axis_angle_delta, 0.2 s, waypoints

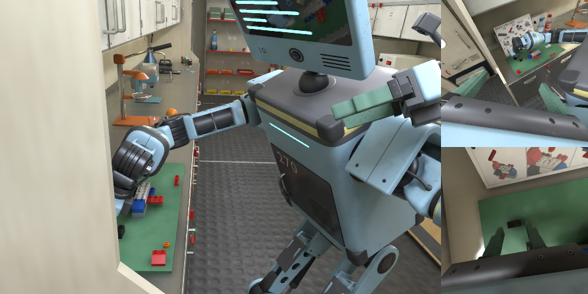R 624 -76 53, 42 -14 -90, -31 -95 1, 45. L 252 262 417, 64 -59 -50, -77 -53 -36, 110. Base. Camera 619 610 551, -38 -84 -39, -92 39 5

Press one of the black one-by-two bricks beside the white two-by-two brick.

right position: 0.5 -0.1 -1.1; rotation: 0.11 -0.01 0.99 0.3
left position: 0.0 0.0 0.0
